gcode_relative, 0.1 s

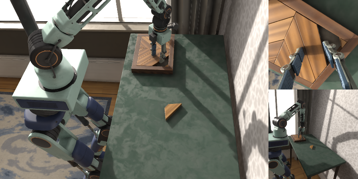R 391 352 54, -8 6 -100, 70 -71 -10, 52. Base. Camera 476 -649 1000, -14 62 -77, 99 12 -8

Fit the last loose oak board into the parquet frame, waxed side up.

G4 P0
